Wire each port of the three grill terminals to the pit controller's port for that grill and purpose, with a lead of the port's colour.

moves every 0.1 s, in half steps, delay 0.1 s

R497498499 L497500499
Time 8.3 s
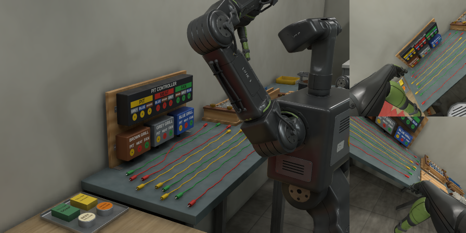C516 R652634673500600500425500566096t515488623i521606624m504606625r487607622l472604602e698629606 L543545573501600500575499434096t515512623i521394624m504394625r487393622l472396602e518521496

Lm500502500
Li498500500m500519499r500511501l500502501
Li496500500m500544485r500542494l502524507
R499498498 Li495500500m501555462r502564467l506554496
Lm502542456r503552448l507561468
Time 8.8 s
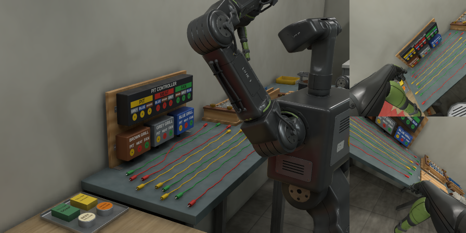C516 R652634673500600500425500566096t515488623i521606624m504606625r487607622l472604602e698629606 L543545573501600500575499434081t515512623i517394624m504438610r488436614l474422609e518521496

Li498500500m502518468r502525456l504538454
Lr501504479l502512463
Lm501501494r500500495l500500483
Lm500500496r500499495
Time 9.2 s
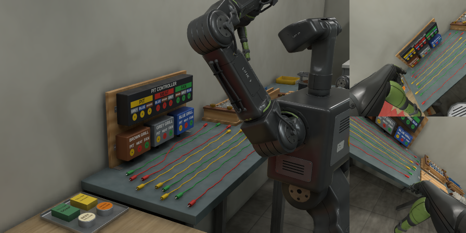C516 R652634673500600500425500566096t515488623i521606624m504606625r487607622l472604602e698629606 L543545573501600500575499434072t515512623i516395624m506456578r490461571l479461562e518521496

Rm500498500
Ri498500500m500481499r500489501l500498501 Lm500500498
Ri496500500m500456485r500458494l502476507
Ri495500500m502444462r502436467l506446496
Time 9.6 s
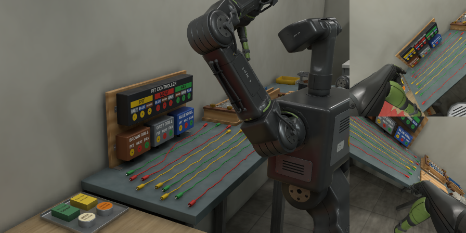C516 R652634673500600500425500566096t515488623i520606624m504595625r487600622l472603603e698629606 L543545573501600500575499434072t515512623i516395624m506456575r490460567l478461560e518521496

Rm502458456r503448447l507439468
Ri498500500m502482468r502476456l504462454
Rl502488463
Rm500499494l500500483
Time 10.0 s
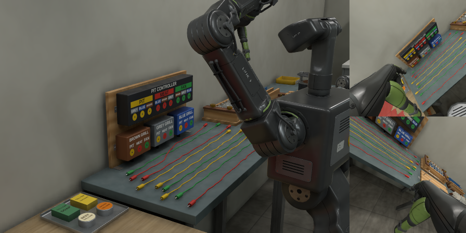C516 R652634673500600500425500566072t515488623i516605624m506544579r490539571l478539565e698629606 L543545573501600500575499434072t515512623i516395624m506456574r490460567l478461560e518521496

Rm500500496r500501495l501500494
R497492499r500501496 L496492498
R497478499m500500498e501482502 L496480498e501482502
R497462499e500464500 L499464498e501464502
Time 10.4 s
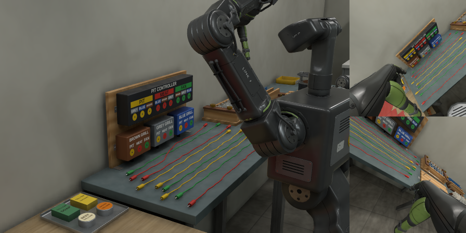C516 R652633673500600500425500566072t515488623i516605624m506544575r490540567l479539560e698629606 L542544573501600500575499434072t515512623i516395624m506456574r490460567l478461560e519521496

R497450499e501454502 L497452499e501454502
R497450499e500456504 L497450499e504456502
R499456498e499460503 L497456499e501458502
R499464498e500462496 L499466498e498460501
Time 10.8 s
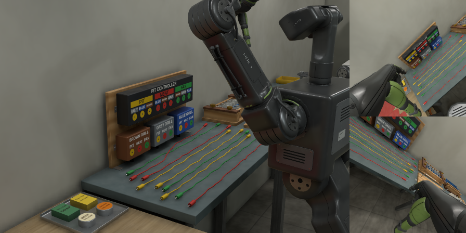C516 R652621673500600500425500566072t515488623i516605624m506544574r490540567l479539559e698618607 L543533573501600500575499434072t515512623i516395624m506456574r490460566l478461560e519510497

R499476498e500468493 L497478499e496466498
L496492498
hold
hold
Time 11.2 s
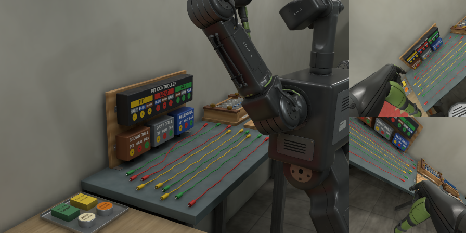C516 R652619673500600500425500566072t515488623i516605624m506544574r490540567l479539559e698614605 L542531573501600500575499434072t515512623i516395624m506456574r490460566l478461560e518506496

hold
hold
L499498498 B500498501
B502491504
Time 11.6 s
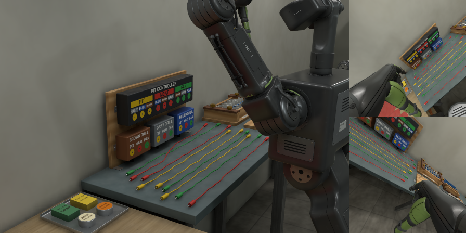C516 R652619673500600500425500566072t515488623i516605624m506544574r490540567l479539559e698614606 L542530573501600500575499434072t515512623i516395624m506456574r490460566l478461560e519506496

R498498501 B505481508
B508471511
B510463515
B513456518
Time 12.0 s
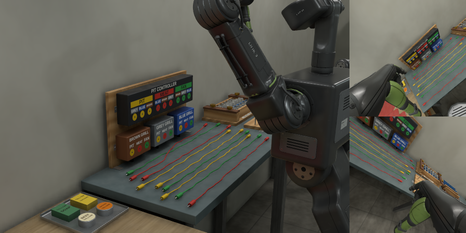C516 R652618685500600501423500564072t515488623i516605624m506544574r490540567l479539559e701614619 L546530581501600500577499436072t515512623i516395624m506456574r490460566l478461560e526506504

B514450520
B515447521
B515447522
B515449522
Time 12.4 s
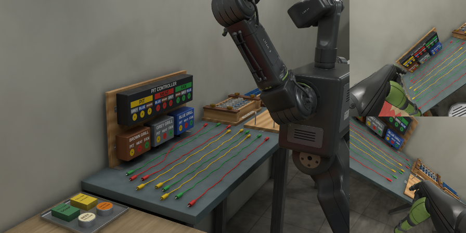C516 R653619710500600500419500559072t515488623i516605624m506544574r490540567l479539559e705614647 L554530600501600500581499442072t515512623i516395624m506456574r490460566l478461560e537506521

B513452520
B512457518
B510464515
B507472511
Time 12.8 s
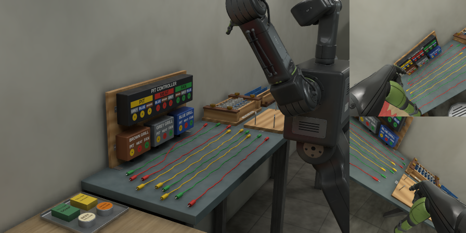C516 R652619729500600500416500554072t515488623i516605624m506544574r490540567l479539559e707614666 L558530614501600500584499446072t515512623i516395624m506456574r490460566l478461560e545506531

B504482507
hold
hold
hold
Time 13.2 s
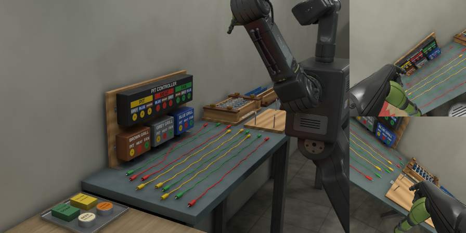C516 R651619736500600500415500553072t515488623i516605624m506544574r490540567l479539559e708614676 L560530619501600500585499447072t515512623i516395624m506456574r490460566l478461560e549507537

hold
hold
hold
hold
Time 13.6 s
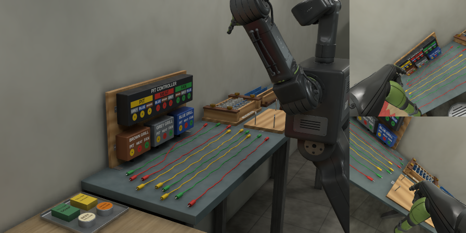C516 R651619735500600500415500553072t515488623i516605624m506544574r490540567l479539559e708614676 L560530618501600500585499447072t515512623i516395624m506456574r490460566l478461560e549506538

hold
hold
L497500495
R499498498 L500500500
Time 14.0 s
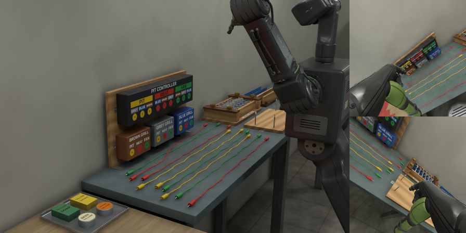C516 R651619735500600500415500553072t515488623i516605624m506544574r490540567l479539559e708614676 L560530618501600500585499447072t515512623i516395624m506456574r490460566l478461560e549506538

L503502505501502497500
L505506508503504493500
L508512512506506487500
L510516515507506481500
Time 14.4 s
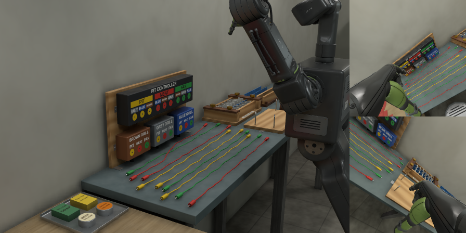C516 R651619735500600500415500553072t515488623i516605624m506544574r490540567l479539559e708614676 L561531620504600502584497446072t515512623i516395624m506456574r490460566l478461560e548507539

L515518519508508478500
L520520523510510475500
L526522526512510471500
L532522527513510465500e460532516
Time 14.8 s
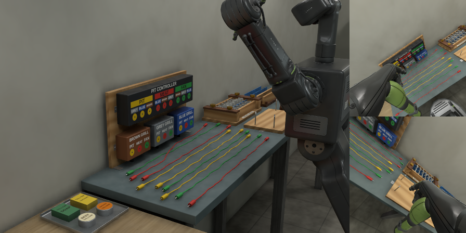C516 R651619735500600500415500553072t515488623i516605624m506544574r490540567l479539559e708614676 L566536625522597507579486440072t515512623i516395624m506456574r490460566l478461560e543510540

L536518527513510458500e454538518
L541514526515510453500e455540515
L541508523515508450500e455544512
L544502519515508443500e454552513
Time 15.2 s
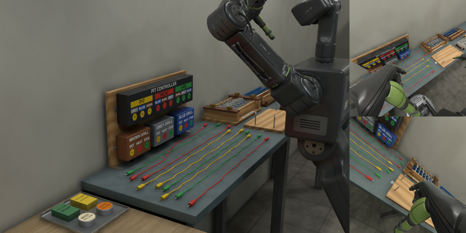C516 R651619735500600500415500553072t515488623i516605624m506544574r490540567l479539559e708614676 L576539632552584514567469432072t515512623i516395624m506456574r490460566l478461560e534517543

L545492518515506438500e453558512
L540480514514504434500e455562512
L534470512513502428500e455568508
L523462506511500424500e458574505
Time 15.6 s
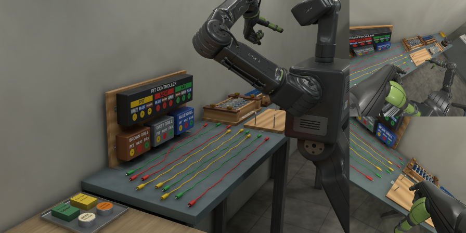C516 R651619735500600500415500553072t515488623i516605624m506544574r490540567l479539559e708614676 L588534637589542519541447425072t515512623i516395624m506456574r490460566l478461560e522533546

L511452502507498419500e461580502
L497446499507496415500e466584503
L479442497504494414500e471586500
L459442496502492411500e476590492
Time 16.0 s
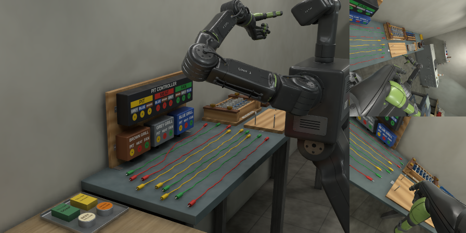C516 R651619735500600500415500553072t515488623i516605624m506544574r490540567l479539559e708614676 L589522638597488522510437423072t515512623i516395624m506456574r490460566l478461560e516547546

L439444494501492409500e482592490
L419452493498492408500e489590486
L402464492495492408500e493594481
L386478490494490406500
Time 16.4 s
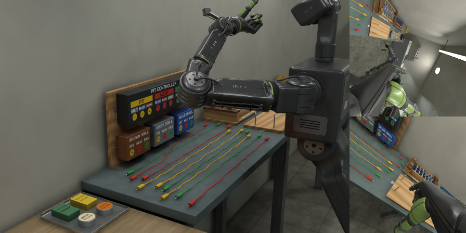C516 R651619735500600500415500553072t515488623i516605624m506544574r490540567l479539559e708614676 L569508637559425530467444424072t515512623i516395624m506456574r490460566l478461560e512571543

L374496489493490404500
L364516485493488404500
L363538484492488407500
L364558481492488410500
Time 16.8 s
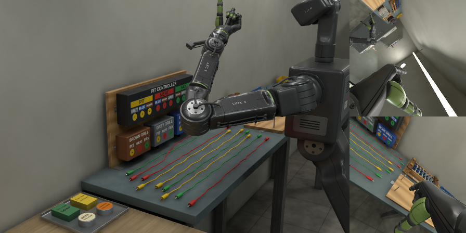C516 R651619735500600500415500553072t515488623i516605624m506544574r490540567l479539559e708614676 L537511635493408538443473422072t515512623i516395624m506456574r490460566l478461560e514590536

L366576477493486412500
L372594471493484412500
L386610467492482414500
L397622462490480418500
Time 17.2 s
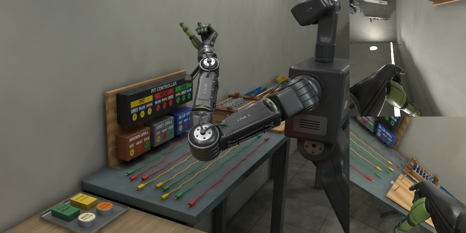C516 R651619735500600500415500553072t515488623i516605624m506544574r490540567l479539559e708614676 L510529630440431539444502417072t515512623i516395624m506456574r490460566l478461560e520602529

L408632457492478422500
L423640450492476424500
L436644446491474427500
L452642440492474432500
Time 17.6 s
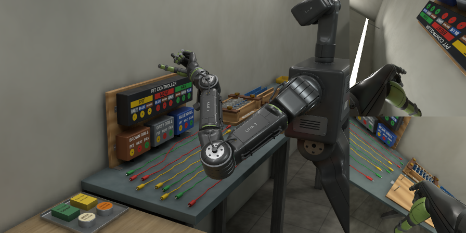C516 R651619735500600500415500553072t515488623i516605624m506544574r490540567l479539559e708614676 L488566619405487527470525408072t515512623i516395624m506456574r490460566l478461560e530613517

L466638436490472437500
L479630435491472442500e538524471
L491624434491472446500
L501614435490472452500
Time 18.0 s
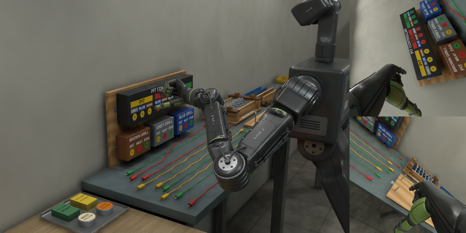C516 R651619735500600500415500553072t515488623i516605624m506544574r490540567l479539559e708614676 L484598604405532507501525403072t515512623i516395624m506456574r490460566l478461560e539618509

L509600437489474457500
L516588440488476460500
L517576441490476466500e524508482
L519566448490478470500e523510488
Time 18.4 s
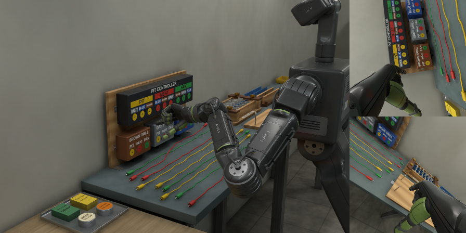C516 R651619735500600500415500553072t515488623i516605624m506544574r490540567l479539559e708614676 L487617591418555489523514404072t515512623i516395624m506456574r490460566l478461560e544618505

L518556455493482474500
L517542463494484480500
L515532469495488484500
L513524475494492487500
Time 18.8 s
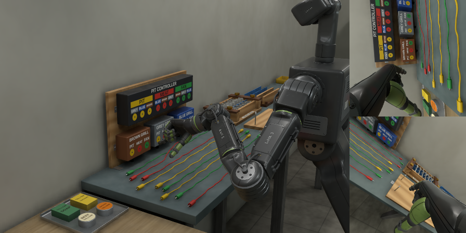C516 R651619735500600500415500553072t515488623i516605624m506544574r490540567l479539559e708614676 L492629581431568475537504407072t515512623i516395624m506456574r490460566l478461560e548620501

L508516483497494492500
L502508492498496497500
hold
hold
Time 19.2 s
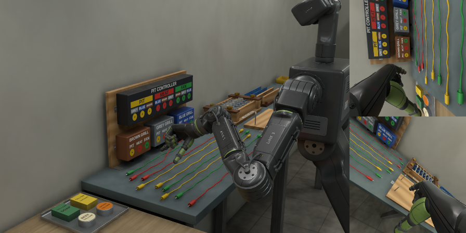C516 R651619735500600500415500553072t515488623i516605624m506544574r490540567l479539559e708614676 L493632578435571471541500409072t515512623i516395624m506456574r490460566l478461560e550619500

hold
hold
R493484500505500497500t500503501i500497501 L498490501500496500500t500497501i500503501
R482470502512500492500t500512501i500489501 L497482502502492499500t500488501i500511501
R459468507518500488500i500489501 L487478509502486499500i500511501
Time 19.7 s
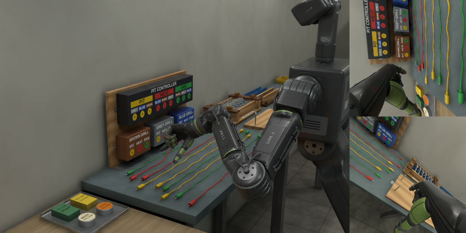C516 R650617735502600503415500553069t515489623i516604624m506544574r490540567l479539559e708613678 L493630578436571470543500409070t515511623i516396624m506456574r490460566l478461560e548620502

R435474511520500487500t500512500i500487497 L475478514500482500500t500488500i500513497
R424486516518498488500t500509496i499487489 L468482521500482500500t500491496i500513489
R423498517517498489500t500511490i500486483 L466488524500484500500t500489490i500514483
R423506517516500492500t501512483i501489486 L466494524500486500500t501488483i501511486
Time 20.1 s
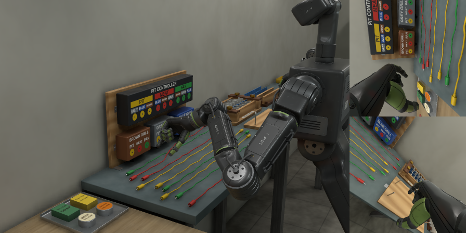C516 R639612738510598515415500553047t515503624i515587622m506544574r490540567l479539559e706607686 L489627581440571463552500415047t515497624i516413622m506456574r490460566l478461560e543623511

R425508517515500493500t501509486i502490493 L465498523500488500500t500491486i501510493
R427512516513500494500t501511491i502490498 L465502523501488502500t500489491i501510498
R427514516513500494500t500510497i501488500e472440552 L466504522501488502500t500490497i501512500
R427518516513500494500t501512499i500495500e467428552 L466506522500490500500t502489499i501505500
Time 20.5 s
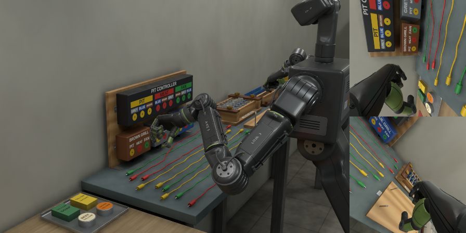C516 R621615744517595527415500553023t517519607i517570608m506544574r490540567l479539559e699593700 L480627587444571457561500421023t516481607i517430608m506456574r490460566l478461560e537626525

R429520515510500493500t501509500i500495500 L466508522500490500500t502491500i501505500
R430522517510500493500 L466508522503490501500t501494500
R430522517513500494500t499496499i501494498r500500499 L466508522503488501500t499503499i500505498r500500499l501499499
R432524516513500494500t500506496i503486494m500500498r500500497l500501498 L467512519500488500500t500494496i502513494m500500498r500500497l501499498
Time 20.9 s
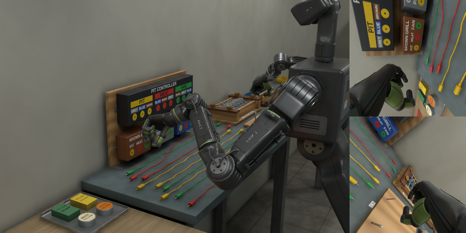C516 R606618748522591534415501553010t518529607i517565608m506543574r490540567l479539559e692580709 L474628592448571453567500426010t518471607i518436608m506456574r490460566l478461560e535626532

R433526515510500493500t500501500i500501500m500500501r500500499l500501500 L467514519500490500500t500499500i500499500m499500500r500499500l501500500
R433528515510500493500i499504502m500500501l500500501 L467514519501490502500i499496502m500500501r500500501
R434530516513500494500r500500501 L470516520501490502500t500501502l500500501
R436534515515498493500e387452513 L471520518500488500500
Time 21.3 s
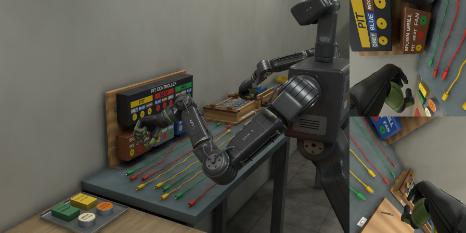C516 R589625753528586543416501554007t517530606i518562607m506543574r490540566l479539559e666557718 L466632597452571448574500433008t517470606i518437607m506456574r490460566l479461560e532626542

R438538514513498491500e376456504 L473522517500488500500
R440542515513500491500e371468495 L475526516501488502500
R445546511516500492500e380492492 L478528514503486501500
R457546507516500492500e402514492 L484528508502488499500
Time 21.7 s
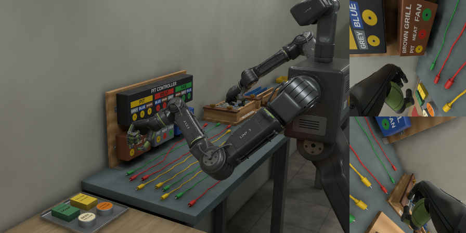C516 R575634758533579552416501554009t517530607i518563608m506543574r490540566l479539560e639551718 L460638601458571443580500440008t517469607i518436608m507456575r490460566l479461560e532626550

R473544503515500493500e422520491 L492526505500490500500
R487534501513498494500e434510486 L497516502501492502500
R497522499508500495500e446496483 L500510500501494502500
R501508497e466496488 L501504497
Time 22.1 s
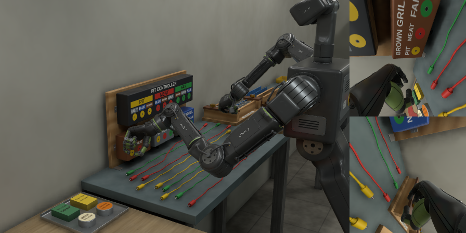C516 R569643759537572559415500553009t517530607i518563608m506543574r490540566l479539560e627553716 L458643603462571441584500446008t517469607i518436608m507456575r490460566l479461560e532626553

Re487496494
hold
hold
hold
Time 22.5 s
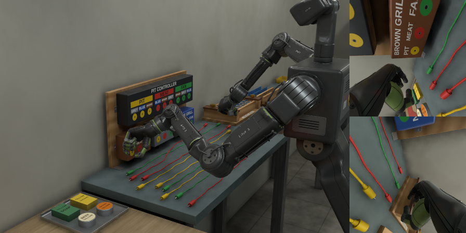C516 R569644759538571560416500554009t517530607i518563608m506543574r490540566l479539560e623552714 L458644603462571440585500447008t517469607i518436608m507456575r490460566l479461560e532627554

R502498499
R502496499 L501496497
R503496498 L502496496
L502496496
hold
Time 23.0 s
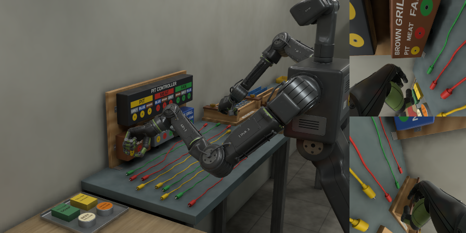C516 R569644759538571559416500554009t517530607i518563608m506543574r490540566l479539560e623552715 L458644603462571440585500447008t517469607i518436608m507456575r490460566l479461560e532627554

R501496497
hold
R502496499
R507490503503500501500
R516480514504502500500
R525468524506506498500
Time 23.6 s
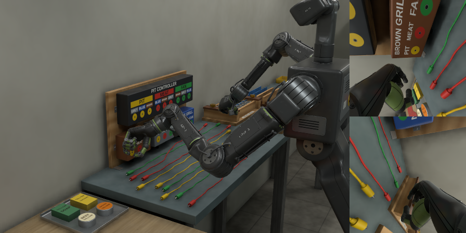C516 R571642760538570560416500554009t517530607i518563608m506543574r490540566l479539560e625551715 L458644602462571440585500447008t517469607i518436608m507456575r490460566l479461560e532627554

R536458534507510500500e532488505
R548448541509512499500e546486508
R560440545511514498500e554480506
R571434547511518498500e560482504
